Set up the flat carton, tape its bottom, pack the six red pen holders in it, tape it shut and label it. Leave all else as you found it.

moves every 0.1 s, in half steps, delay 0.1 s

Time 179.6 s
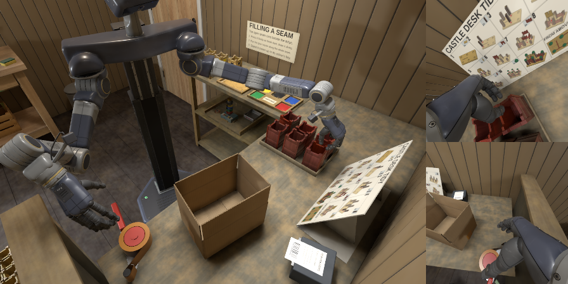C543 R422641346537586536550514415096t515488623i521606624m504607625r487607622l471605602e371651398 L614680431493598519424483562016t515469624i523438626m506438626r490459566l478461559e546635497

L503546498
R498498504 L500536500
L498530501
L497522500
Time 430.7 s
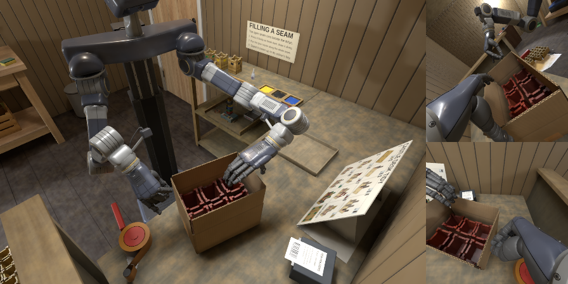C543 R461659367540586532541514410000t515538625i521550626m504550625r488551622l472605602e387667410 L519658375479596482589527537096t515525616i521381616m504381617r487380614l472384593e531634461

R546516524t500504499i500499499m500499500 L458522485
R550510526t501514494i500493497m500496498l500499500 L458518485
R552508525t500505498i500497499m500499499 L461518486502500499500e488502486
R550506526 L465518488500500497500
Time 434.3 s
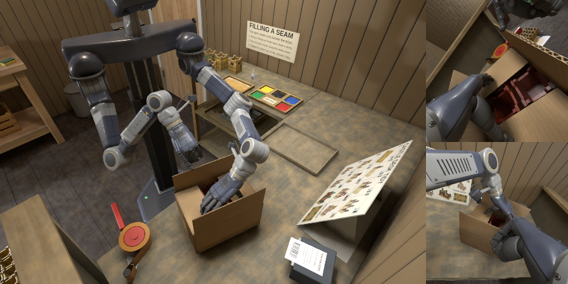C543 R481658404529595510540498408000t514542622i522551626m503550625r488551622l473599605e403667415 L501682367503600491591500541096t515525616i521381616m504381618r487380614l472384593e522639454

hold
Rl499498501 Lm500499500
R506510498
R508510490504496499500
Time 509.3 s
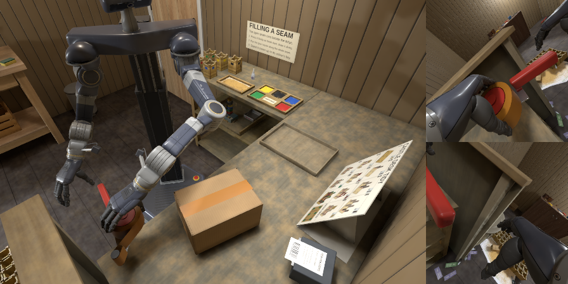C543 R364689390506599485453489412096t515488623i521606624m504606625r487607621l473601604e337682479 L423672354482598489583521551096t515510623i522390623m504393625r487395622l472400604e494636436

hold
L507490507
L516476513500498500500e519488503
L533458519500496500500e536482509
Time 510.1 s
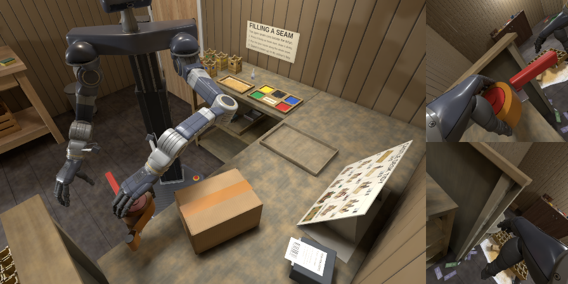C543 R364689390506599485453489412096t515488623i521606624m504606625r487607621l473601604e337682479 L438660362483598488581521555096t515510623i522390623m504393625r487395622l472400604e510632443

L597482554501492502500
L599488555500490500500e567512565
L602492555500492500500e561514570
L601492557501492502500e553516573
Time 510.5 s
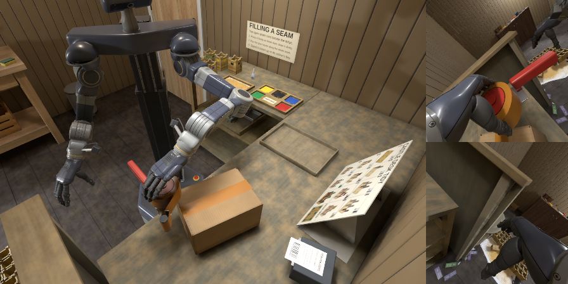C543 R364689390506599485453489412096t515488623i521606624m504606625r487607621l473601604e337682479 L459657373484598487577521560096t515510623i522390623m504393625r487395622l472400604e526635458

L601492557501492502500t497477502m501515501e546514573
L599494555502492499500e540514575
L601494554502492499500e533512572
L601496554500492500500e527512574
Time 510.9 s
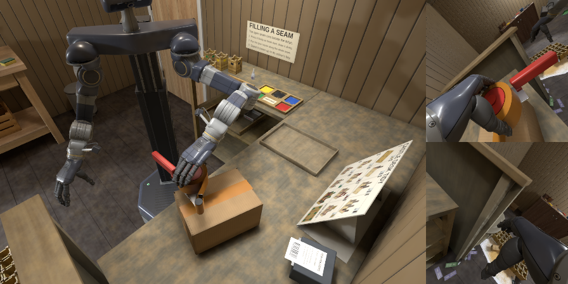C543 R364689390506599485453489412096t515488623i521606624m504606625r487607621l473601604e337682479 L482656385484598486573521565096t515510623i522390623m504393625r487395622l472400604e535639475

L599498555500492500500e522514573
L601500557500492500500e517512569
L599500555500492500500e511510565
L599500555500492500500e507508559
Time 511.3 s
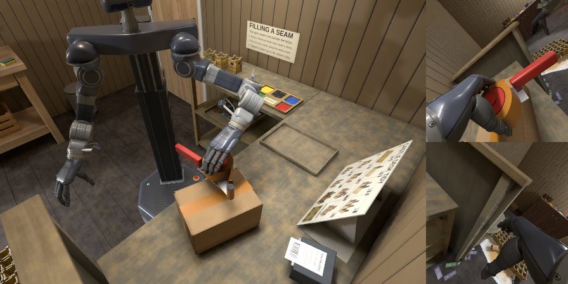C543 R365689390506599485453489412096t515488623i521606624m504606625r487607621l473601604e336682479 L504657397485598485569521570096t515510623i522390623m504393625r487395622l472400604e538642492

L599502555502492499500e505504555
L598504553502492499500t496478502i497525506r503509502e504502551
L595508553500492500500e500504546
L589520550501492502500e497508541
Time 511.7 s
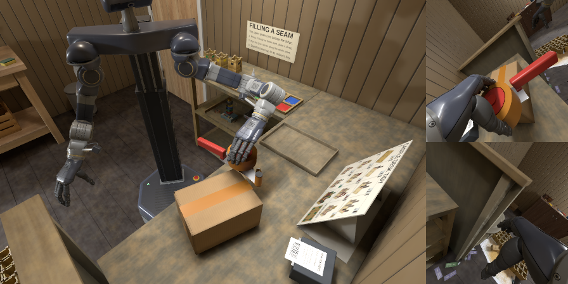C543 R365689390506599485453489412096t515488623i521606624m504606625r487607621l473601604e336682479 L526659409486598484564521574096t515510623i521390623m504393625r488395622l472400604e539643504

L578538545500492500500e492514535
L565560537502494499500e488522528
L551578530502496499500e484530519
L535592522e479536512
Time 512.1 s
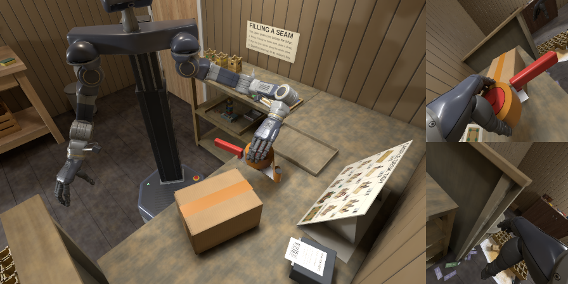C543 R365689390506599485453489412096t515488623i521606624m504606625r487607621l473601604e336682479 L541672417487598484560521577096t515510623i521390623m504393625r488395622l472400604e536649510

L519600513500498500500e477538506
L507598507e477536502
L502592503t497479503m502515502e478534496
L500578503e481528494
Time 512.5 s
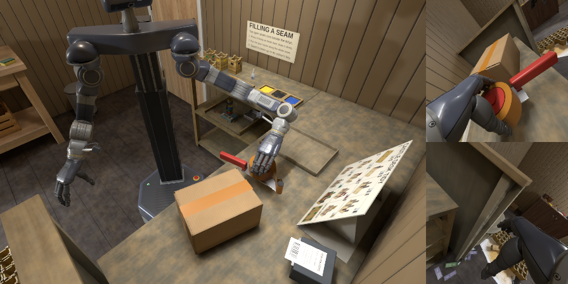C543 R365689390506599485453489412096t515488623i521606624m504606625r487607621l473601604e336682479 L544695419486598484560521577096t514510623i521391623m504393625r488395622l472400604e531657511

L497558502e485520493
L497538502e489512495
L497526502e495506496
L498516501t498477503i496522505m501513501r502507501
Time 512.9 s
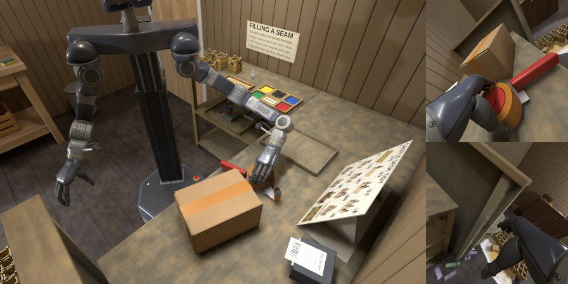C543 R365689390506599485453489412096t515488623i521606624m504606625r487607621l473601604e336682479 L544706419487598484560521577096t514512623i522392623m504395626r488396622l472400604e528660510

L498508501
L498504501
hold
L497502502
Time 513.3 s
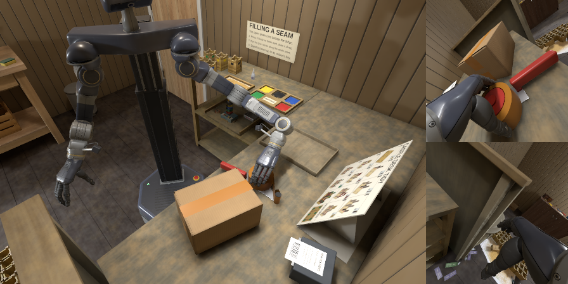C543 R365689391506599485453489412096t515488623i521606624m504606625r487607621l473601604e336682479 L545707419486598483560522577096t515512623i521391623m504394626r487396622l472400604e528661509

hold
hold
L498496501500500500500
hold
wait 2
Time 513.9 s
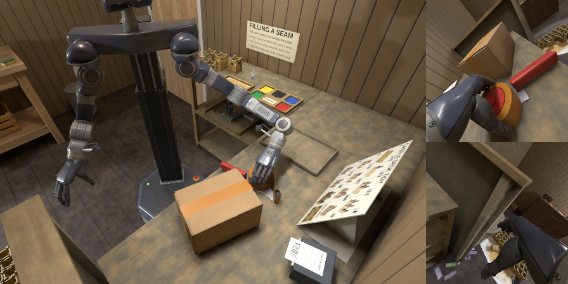C543 R365689390506599485453489412096t515488623i521606624m504606625r487607621l473601604e336682479 L545707419486598483560522577096t515512623i521391623m504394626r487396622l472400604e528661509

L497496502500500500500
hold
L498496501
Lt498478503r502508502
hold
L498498501t499489502i498511503m501507500r501504501
Lt499500500i501500500m501500500r500500499
Lt500502500i500499499m500498499r500498500l500498499
Lt499503500i500498499m500498499r500498499l500497498
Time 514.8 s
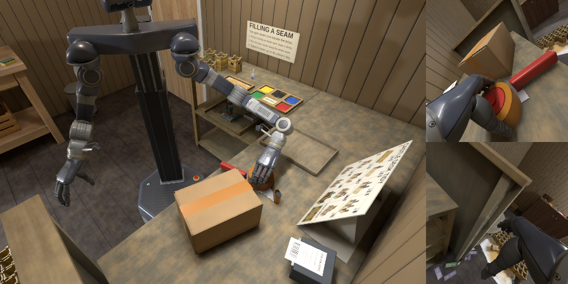C543 R365689390506599485453489412096t515488623i521606624m504606625r487607621l473601604e336682479 L545707419486597483560522577096t515512623i522390622m504392626r487395622l472400604e528661509

Lt500502499i499497498m500497498r501497499l500495497
Lt500504498i499492495m500494495r501497497l500490494
Lt500511493i499488491m500485490r501485490l499487491
Lt500511492i500491493m500487490r501485490l500490493
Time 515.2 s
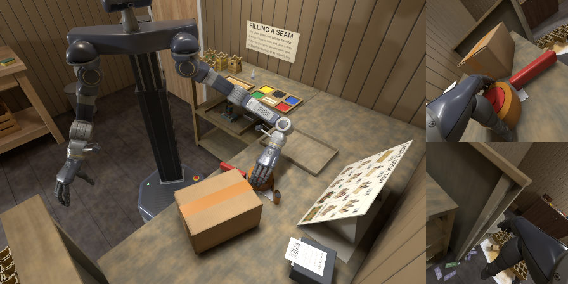C543 R365689390506599485453489412096t515488623i521606624m504606625r487607621l473601604e336682479 L544707419486598483560522577096t515519620i521384619m504387622r487390620l472392599e528661509

Lt500506495i500498498m500493495r500489493
Lt500500499i500504502m500503501r500499500l500499499
Lt500497502r500504503
Lt500499501m500504503
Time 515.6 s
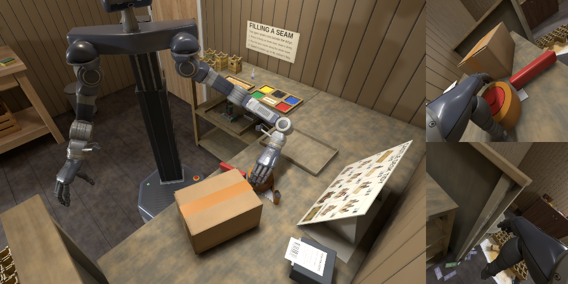C543 R365689390506599485453489412096t515488623i521606624m504606625r487607621l473601604e336682479 L544707419486598483560522577096t515526615i521381616m504379616r488378612l472385594e528661509

Lt500499501
hold
Lt500499500
hold
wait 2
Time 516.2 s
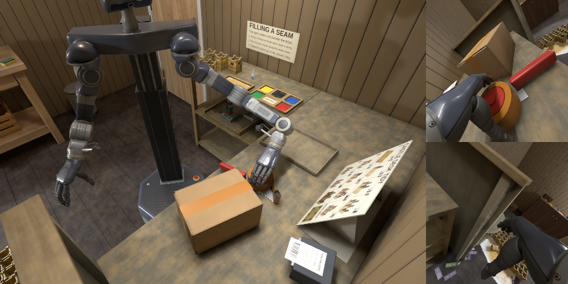C543 R365689390506599485453489412096t515488623i521606624m504606625r487607621l473601604e336682479 L544707419486598483560522577096t515524616i521382616m504382618r488381614l472385594e528661509

hold
L497502502500500497500
L498504504
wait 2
L498498501
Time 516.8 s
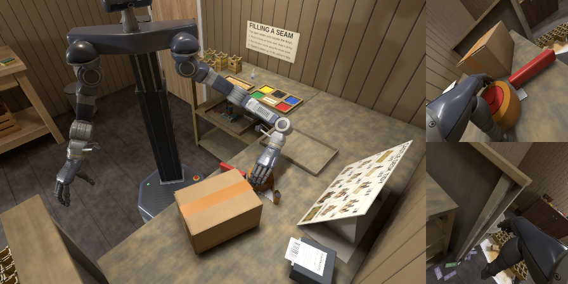C543 R365689390506599485453489412096t515488623i521606624m504606625r487607621l473601604e336682479 L544708419487598483560521577096t515524616i521382616m504382618r488381614l472385594e528661509

L498496501
L498494501
L498488501
L498478501
L498468501
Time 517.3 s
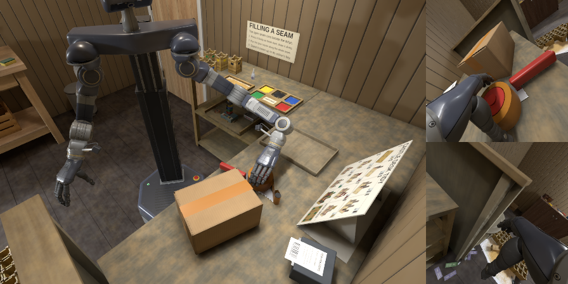C543 R365689390506599485453489412096t515488623i521606624m504606625r487607621l473601604e336682479 L544705419487598483560521577096t515524616i521382616m504382618r488381614l472385594e528660510

L498460501
L500448503
L498432501e517476507
L498418501e522468507
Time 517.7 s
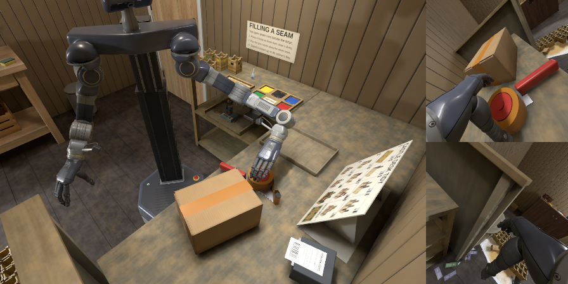C543 R365689390506599485453489412096t515488623i521606624m504606625r487607621l473601604e336682479 L545694419487598483560521577096t515524616i521382616m504382618r488381614l472385594e531657511

L497406502e524462503
L497402502
L498404501
L498418501
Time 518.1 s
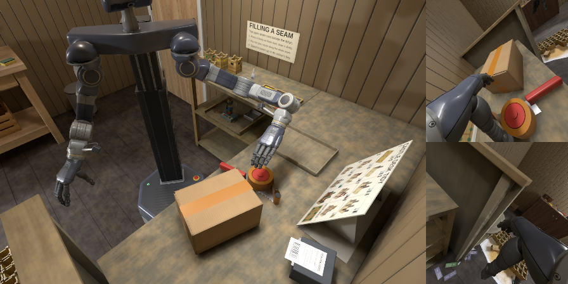C543 R365689390506599485453489412096t515488623i521606624m504606625r487607621l473601604e336682479 L545674419487598483560521577096t515524616i521382616m504382618r488381614l472385594e536649511

L498440501500500500500
L498464501e512478499
L497484502
hold
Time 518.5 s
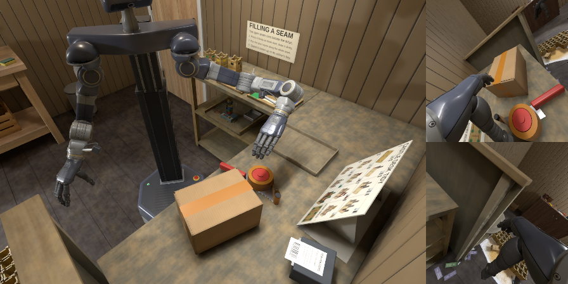C543 R365689390506599485453489412096t515488623i521606624m504606625r487607621l473601604e336682479 L544665419487598483560521577096t515524616i521382616m504382618r488381614l472385594e538644511

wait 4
L497498502
L496498501
hold
hold
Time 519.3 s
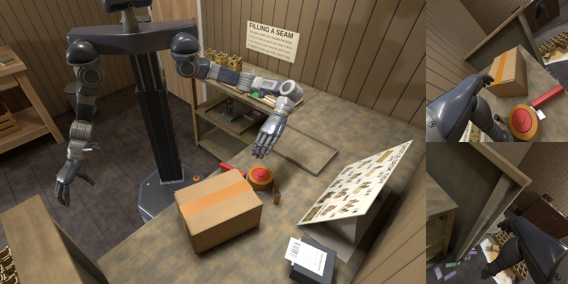C543 R365689390506599485453489412096t515488623i521606624m504606625r487607621l473601604e336682479 L544665419487598483560521577096t515524616i521382616m504382618r488381614l472385594e538645511

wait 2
Rr500492502l499502499
Ri501500500m501500500r500467497l501482505
Ri502500500m502500500r501440474l505451497
Rr503444449l507438470
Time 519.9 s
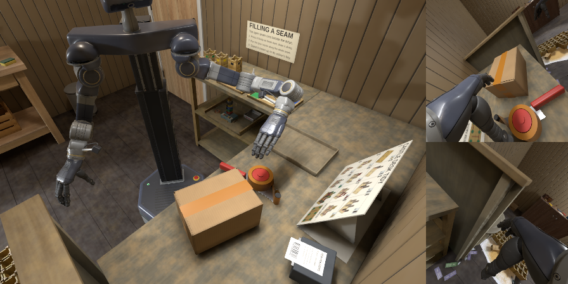C543 R365689390506599485453489412096t515488623i522606624m505606625r490572617l474581609e336682479 L544665419487598483560521577096t515524616i521382616m504382618r488381614l472385594e538645511

Rr499468452l504458452
Ri501500500r500493471
Rr501500490
Rr501500495
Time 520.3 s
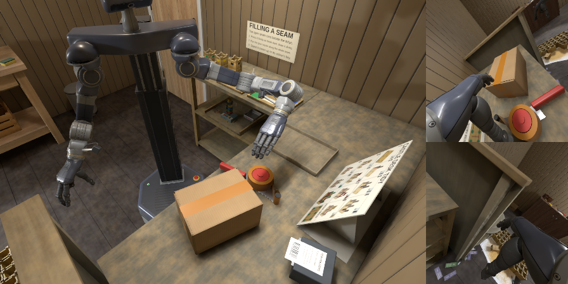C543 R365689390506599485453489412096t516488623i524606624m506606625r489540570l478539563e336682479 L544665419487598483560521577096t515524616i521382616m504382618r488381614l472385594e538645511

Rr501500498l501500498 Li501501501
Rr500500498 Lt500498502i501503503m500502501
Lt501494505i500510507m500506504r500504503l500501502
Lt500489507i500505505m500509506r500507505l500505505
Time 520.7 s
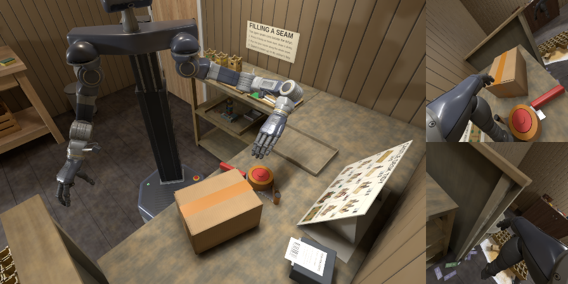C543 R365689390506599485453489412096t515488623i524606624m506606625r490540566l479539560e336682479 L544665419487598483560521577096t515522618i521385619m504384619r488382615l472385594e538645511

Lt502490505i500509505m500510506r500510506l500509507
Lt500493503r499508505l500509507
hold
hold
